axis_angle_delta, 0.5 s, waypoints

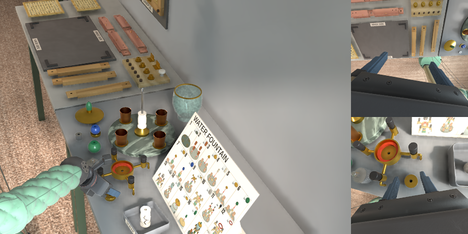R 608 -244 40, 49 41 -77, 64 -77 0, 54. L 519 636 477, 0 0 -100, 0 -100 0, 110. Base. Camera 631 -1426 1185, 12 80 -58, 99 -11 5

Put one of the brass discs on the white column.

right position: 0.0 0.0 -2.2; rotation: 0.03 -0.57 -0.82 0.1
left position: -0.1 0.0 0.0
base: 0.0 0.0 0.0
